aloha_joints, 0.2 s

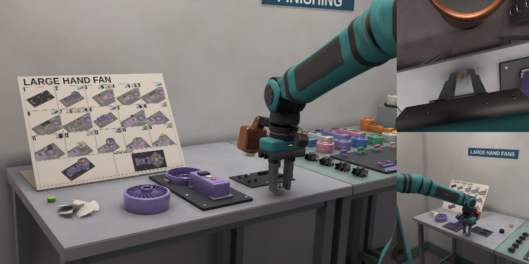R joints -8 -14 128 0 66 -15, 480 60 23, 0 0 -100, -39 92 0, 33. Camera -556 429 373, 97 -15 -20, -15 -99 2
[-0.142, -0.241, 2.230, 0.000, 1.150, -0.263, 0.30]

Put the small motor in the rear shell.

[-0.141, -0.240, 2.229, 0.000, 1.151, -0.265, 0.12]
